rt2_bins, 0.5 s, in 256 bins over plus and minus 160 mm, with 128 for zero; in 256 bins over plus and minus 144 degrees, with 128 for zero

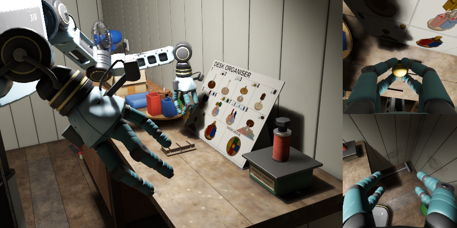R 472 -358 330, 68 10 -73, 15 -99 0, 69, tips 19 -42 131, 19 43 131, -19 42 131, -19 -42 131. L 444 457 115, 1 -1 -100, 68 -73 1, 5, tips 19 10 130, 19 -12 130, -19 -12 130, -19 11 130. Base. Camera 559 -804 567, -13 93 -34, 99 11 -5

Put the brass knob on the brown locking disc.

0 128 128 128 128 128 128 97 128 128 128 128 128 128 128 128 128 128 128 128 81 222 162 128 128 150 255 128 128 128 128 127 129 128 126 129 128 129 129 128 128 128
